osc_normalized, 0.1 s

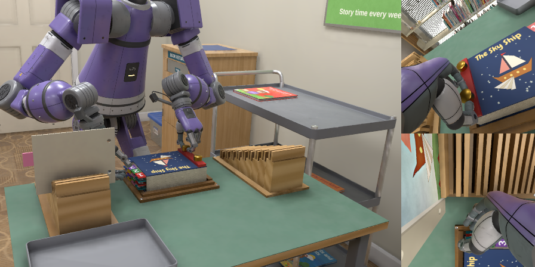R 391 -256 92, 66 57 -50, -38 -32 -87, 27, tips 15 26 124, 21 68 125, 4 68 125, -12 69 122. L 346 6 74, -1 0 -100, -99 13 1, 11, tips 17 -28 106, 18 -65 107, 7 -45 63, -10 -42 56. Base. Camera 1275 -801 538, -70 65 -31, 67 74 4

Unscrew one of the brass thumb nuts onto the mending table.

[0.000, 0.000, 0.000, 0.000, 0.000, 0.000, 0.42, 0.000, 0.000, 0.000, 0.000, 0.000, 0.000, 0.000, 0.000, 0.000, 0.000, 0.000, 0.000, -0.007, -0.001, 0.003, -0.001, -0.002, 0.214, 1.00, 0.000, 0.000, 0.000, 0.000, 0.000, 0.000, 0.000, 0.000, 0.000, 0.000, 0.000, 0.000, 0.000, 0.000, 0.000]
